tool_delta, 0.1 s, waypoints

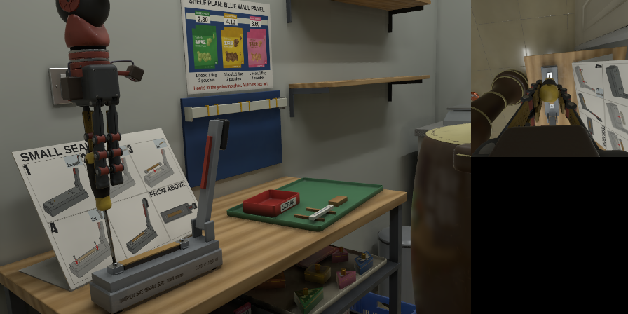R -235 141 737, 1 100 -1, -69 1 72, 30. Camera 380, -1 17 99, 100 5 0

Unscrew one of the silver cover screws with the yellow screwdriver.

R500499501500499444491
